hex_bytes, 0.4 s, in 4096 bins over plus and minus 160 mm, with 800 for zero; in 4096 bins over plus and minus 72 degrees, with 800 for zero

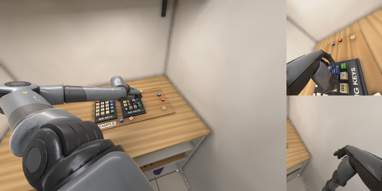R 340 198 133, 0 100 1, 77 0 64, 96, tips 17 -13 122, 29 106 123, 6 107 125, -18 107 121. L -55 542 539, -2 100 0, -71 -2 -71, 7, tips 17 -30 108, 25 -61 110, 6 -45 64, -14 -43 56. Base. Head 50 42. Camera 606, 0 67 75, 100 0 0

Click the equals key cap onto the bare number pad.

8008008008008008000008008008008008008008008008008008008008026CD8528117FB9B2FFF800800800800800800800800800800800800800800800800800
